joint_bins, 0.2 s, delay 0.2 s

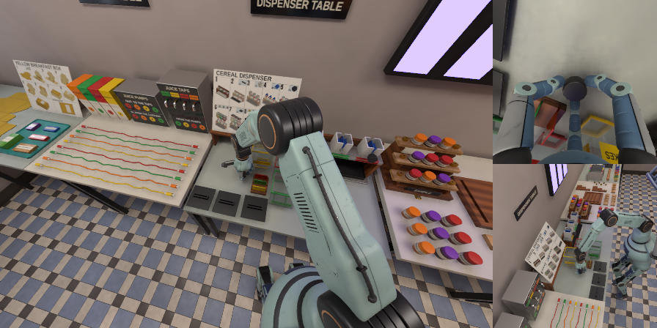R joints -19 50 87 -4 36 40, 511 187 -16, -1 0 -100, 95 -30 0, 35, tips 0 -26 147, 23 13 147, -21 12 147. Torso joints 280. Base. Camera 45 205 721, 58 -4 -81, -7 -100 0

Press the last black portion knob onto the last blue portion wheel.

128 113 132 129 139 127 28 128 134 125 122 124 123 134 124 123 128 128 128 128
